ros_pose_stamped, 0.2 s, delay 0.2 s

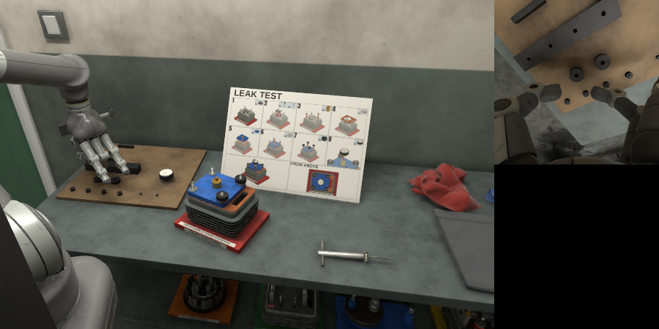R 642 40 76, 0 0 -100, -75 -66 0, 42, tips 0 -34 158, 30 123 159, 0 31 160, -30 123 159. Base. Camera -328 -270 622, 85 -14 -52, -16 -99 0
pose: {position: {x: 0.6416, y: 0.0400, z: 0.0759}, orientation: {x: 0.910, y: -0.414, z: -0.002, w: 0.002}}
gripper: {position: 0.0421}
thumb: {thumb_x: 0.0000, thumb_y: -0.0341, thumb_z: 0.1576}
index: {index_x: 0.0303, index_y: 0.1228, index_z: 0.1588}
middle: {middle_x: 0.0000, middle_y: 0.0313, middle_z: 0.1604}
ring: {ring_x: -0.0303, ring_y: 0.1226, ring_z: 0.1589}
base: {forward: 0.0000, left: 0.0000, turn_left: 0.000}

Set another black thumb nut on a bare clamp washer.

pose: {position: {x: 0.6413, y: 0.0390, z: 0.0556}, orientation: {x: 0.907, y: -0.422, z: -0.002, w: 0.001}}
gripper: {position: 0.0422}
thumb: {thumb_x: 0.0000, thumb_y: -0.0339, thumb_z: 0.1578}
index: {index_x: 0.0303, index_y: 0.1260, index_z: 0.1563}
middle: {middle_x: 0.0000, middle_y: 0.0314, middle_z: 0.1603}
ring: {ring_x: -0.0303, ring_y: 0.1248, ring_z: 0.1568}
